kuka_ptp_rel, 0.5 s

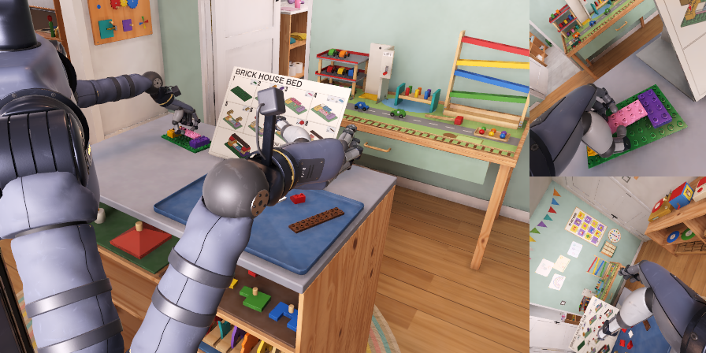R joints 0 38 30 141 73 -60 95, 443 -242 1174, 40 92 3, 90 -39 -19, 96, tips 15 -12 123, 21 106 124, 4 106 125, -13 107 122, -28 104 102. L joints -2 62 10 68 71 -52 1, 467 657 808, 3 -17 -98, -91 -42 4, 16, tips 19 -25 107, 18 -66 109, 6 -45 63, -10 -43 56, -22 -42 50. Torso joints 681. Base. Camera 123 -782 1421, 36 80 -47, 92 -40 2

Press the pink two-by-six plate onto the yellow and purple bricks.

R: PTP_REL {A1 0.32, A2 0.11, A3 -0.54, A4 -0.06, A5 -0.44, A6 0.02, A7 0.28}
L: PTP_REL {A1 1.59, A2 -1.81, A3 -0.28, A4 -3.30, A5 2.60, A6 0.62, A7 -4.71}
L: GRIP(0.9)
